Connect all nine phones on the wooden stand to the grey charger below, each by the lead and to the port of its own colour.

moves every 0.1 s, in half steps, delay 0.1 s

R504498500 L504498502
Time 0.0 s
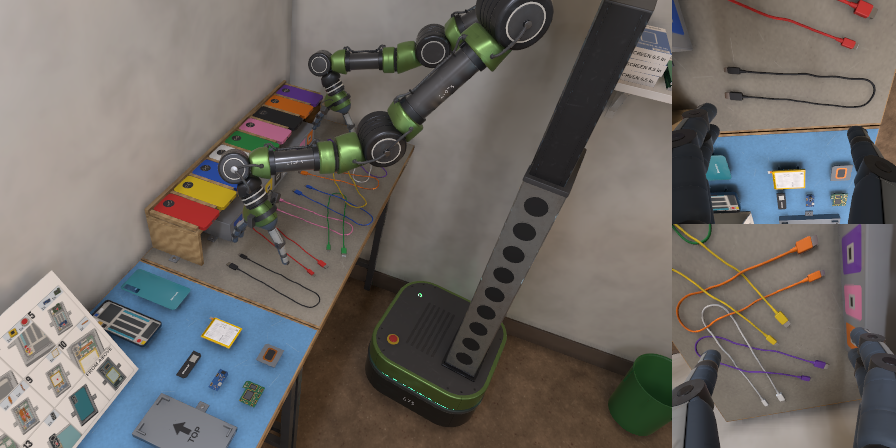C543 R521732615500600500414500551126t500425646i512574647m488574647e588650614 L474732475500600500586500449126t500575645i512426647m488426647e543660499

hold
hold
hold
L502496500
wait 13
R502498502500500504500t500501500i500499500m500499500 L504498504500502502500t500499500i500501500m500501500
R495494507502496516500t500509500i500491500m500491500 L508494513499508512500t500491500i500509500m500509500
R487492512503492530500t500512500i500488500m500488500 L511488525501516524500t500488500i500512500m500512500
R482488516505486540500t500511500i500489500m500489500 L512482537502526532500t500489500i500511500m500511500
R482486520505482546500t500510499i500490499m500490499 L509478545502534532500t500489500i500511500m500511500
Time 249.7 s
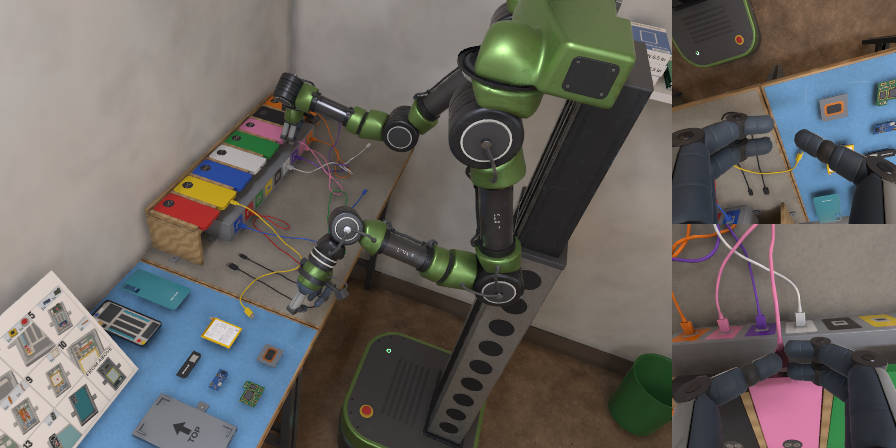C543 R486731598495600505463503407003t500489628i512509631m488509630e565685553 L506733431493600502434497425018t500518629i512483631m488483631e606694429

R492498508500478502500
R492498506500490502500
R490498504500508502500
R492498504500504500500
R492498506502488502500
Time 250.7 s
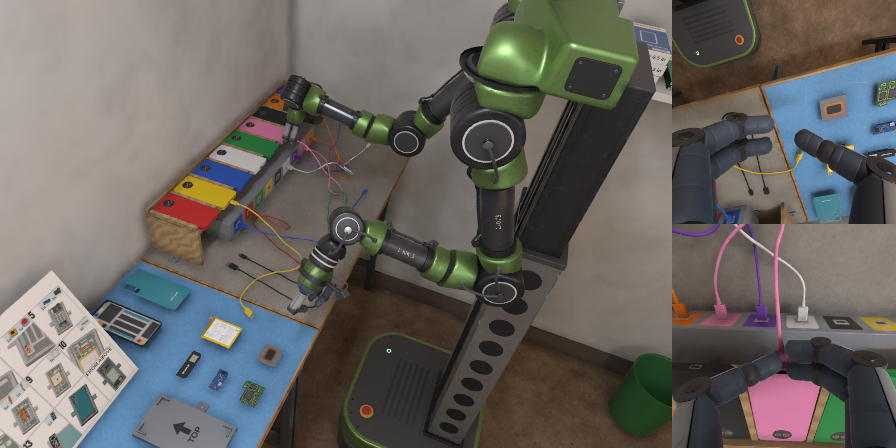C543 R486732599484598508474504404003t500489628i512509631m488509630e571689551 L507733431492600502434497425018t500518629i512483631m488483631e606695429

hold
R494498502
hold
R496498502t500510493i500490494m500493496
R500498500t500501500i500499500m500499500
Rt500498500i500501500m500501500
R500500500t500497500i500503500m500503500
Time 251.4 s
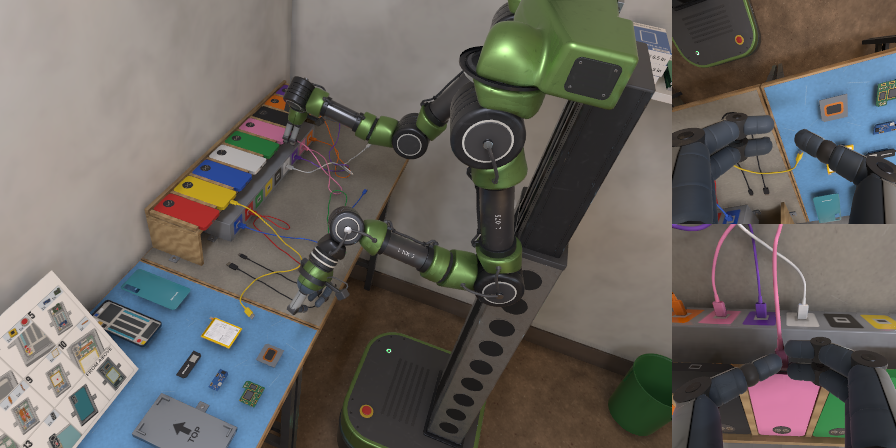C543 R485732599483598509474504404003t500489628i512509631m488510630e572689551 L506733431493600502434497425018t500518629i512483631m488483631e606695429

R508502498500502504500t500495500i500505500m500505500
R516502497500504508500
R524504495499506512500t500498500m500504501
R530506493501508514500t500499501i500503500
R530506493501508516500t500499501m500502500
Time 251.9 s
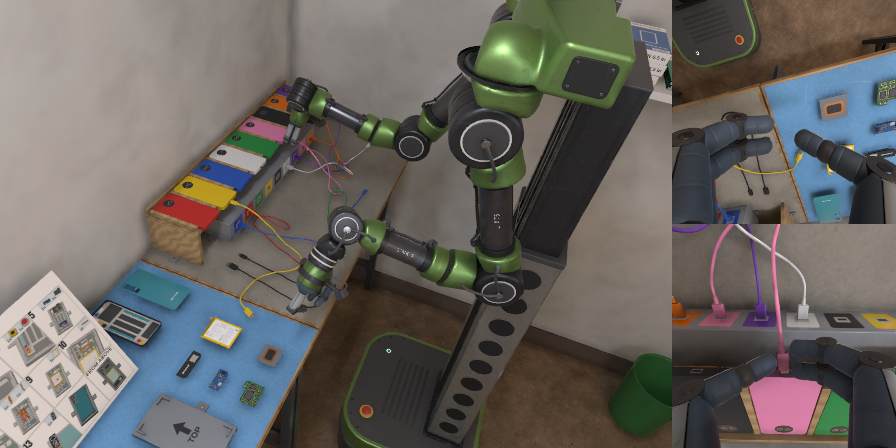C543 R487733599478597509472502404013t500485628i512514631m488514630e577692550 L506734431493600502434497425018t500518629i512483631m488483631e606694429

R530506493501508516500
R524504495501508514500
R516502497
Rt500499500
R504500500
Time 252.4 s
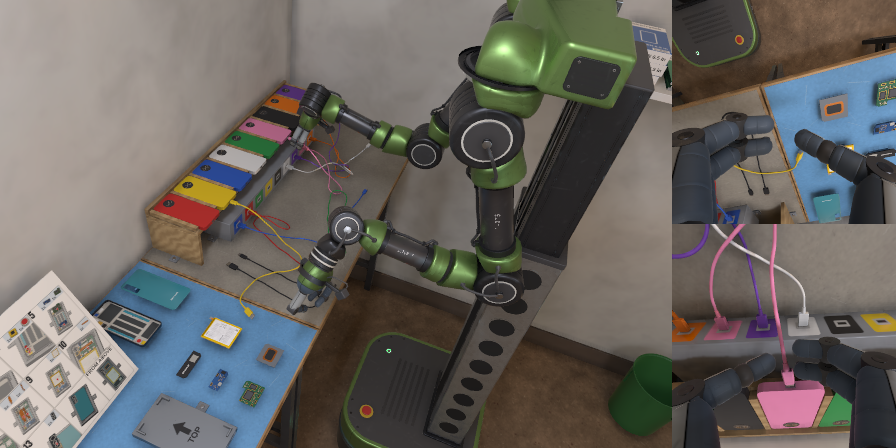C543 R492734598470595511467500406015t500484629i512516631m488516630e584695547 L506733431493600502434497425018t500518629i512483631m488483631e606695429

hold
hold
R498496496502490500500
R494494494506480498500
R490494492508474496500
R488494491510472496500
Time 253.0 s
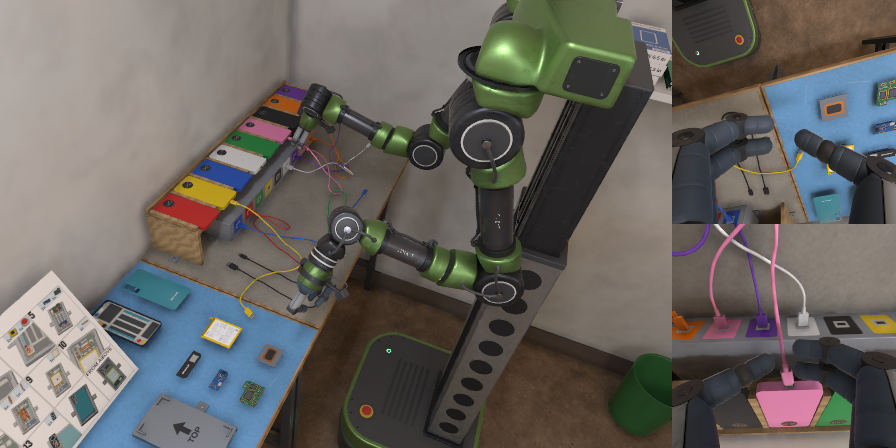C543 R491733597470595511473502404016t500483629i512516631m488516630e585695547 L506733431493600502434497425018t500518629i512483631m488483631e606695429

R488494489
R492496490504488498500
R494498492
R496498498
R494498500
